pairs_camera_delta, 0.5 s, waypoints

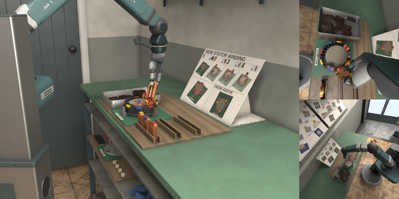R 13 -59 1220, -19 93 -31, 27 35 90, 7, tips 15 35 124, 24 56 125, 6 58 125. Base. Camera 462, -1 -96 -29

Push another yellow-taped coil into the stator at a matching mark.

position x=-75 y=-28 z=+122 rotation rx=-0.5 ry=-34.0 rz=-10.1 grip=-7 thumb thumb_x=+1 thumb_y=+8 thumb_z=-3 index index_x=-2 index_y=-5 index_z=-2 middle middle_x=+0 middle_y=-4 middle_z=-2 | base forward=+0 left=+0 turn_left=+0.0
